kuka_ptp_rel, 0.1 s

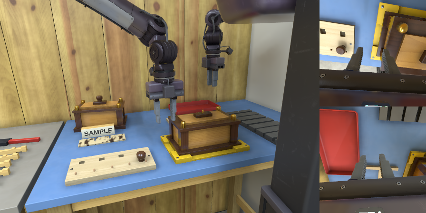R joints 87 5 -111 68 -69 5 46, 524 -6 170, 0 0 -100, -95 -31 0, 27. L joints 75 74 -124 136 -55 -35 -25, 218 251 124, 0 0 -100, 24 -97 0, 40. Torso joints 935. Base. Camera -393 313 351, 95 -7 -29, -8 -100 -4

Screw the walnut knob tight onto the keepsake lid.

R: PTP_REL {A1 -0.02, A2 0.00, A3 -0.02, A4 -0.09, A5 0.02, A6 0.05, A7 -0.08}
L: PTP_REL {A1 -2.02, A2 5.24, A3 -0.68, A4 -0.54, A5 4.09, A6 0.35, A7 2.58}
